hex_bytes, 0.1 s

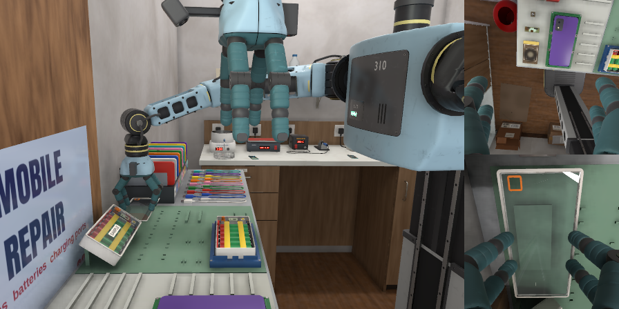R -246 311 851, 0 100 0, 100 0 3, 57, tips 18 -37 131, 19 36 131, -19 36 131, -19 -37 131. L 19 37 371, 0 100 0, -12 0 99, 112, tips 19 66 131, 19 -66 131, -19 -66 131, -19 66 131. Base. Camera 351, 0 20 98, 100 -1 0

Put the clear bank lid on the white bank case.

7D891D7B78008008009EF800800800800800800800800800800800800800800800800800800000800800800800800800800800800800800800800800800
